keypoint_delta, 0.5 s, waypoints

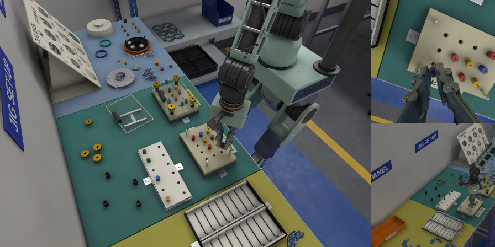R 123 668 480, 0 100 0, -91 0 42, 11. Base. Camera 756, 0 77 64, 100 0 0

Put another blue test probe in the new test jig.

R500535501490500504511500495 B500500500
